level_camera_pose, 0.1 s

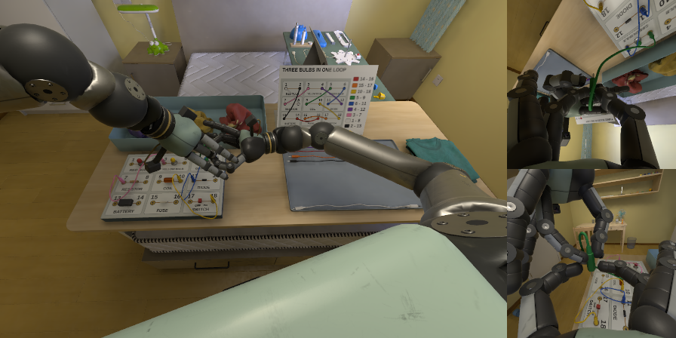R -116 400 337, -97 -1 -25, -25 0 97, 20, tips 0 -21 129, 23 97 134, 0 16 131, -23 96 134. L -116 377 332, 36 86 36, -71 0 71, 5, tips 0 14 145, 23 -84 143, 0 -9 146, -23 -78 145. Base. Head -19 54. Camera 686, 0 81 58, 100 0 0
R471600334403499475475500597020t500500500i500500500m500500500r500500500 L471594333536586536429500571005t500500500i500500500m500500500r500500500 B500500500 E500500

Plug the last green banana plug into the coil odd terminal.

R471600334403500475475500597019t500502500i500505496r500505495 L471594333536586536429499571000t500490496i500502501m500516493
